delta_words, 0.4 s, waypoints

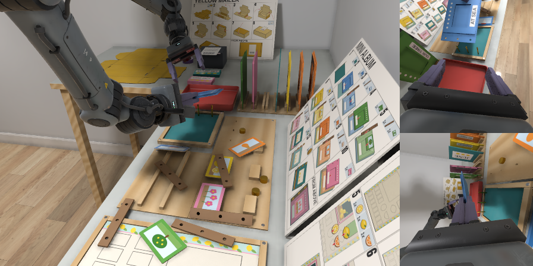R -39 333 733, 55 21 81, 14 93 -33, 5. L -60 357 1004, 23 55 -80, -91 40 2, 94. Base. Camera 463, -3 52 86, 100 5 0

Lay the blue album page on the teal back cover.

R left 29 down 30 near 1 tipaway 8 cw 8 tipleft 8 close 5 L right 0 B500500500
